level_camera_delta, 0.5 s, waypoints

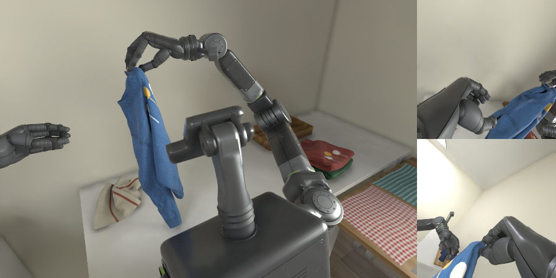R -198 144 607, -77 58 -27, -54 -82 -19, 0, tips 14 36 125, 21 51 126, 3 51 128, -13 47 121, -28 49 110. L -369 273 498, 88 24 42, 43 0 -90, 36, tips 15 -20 125, 21 -71 126, 4 -71 126, -12 -71 122, -28 -73 109. Base. Camera 675, -2 51 86, 100 5 0

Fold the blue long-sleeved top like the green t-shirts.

R500500500500500500501t506541479i498478489m503485491r500500500l500500500 L503499527501522496489t500491498i500506499m500504499r500502500l500502500 B500500500
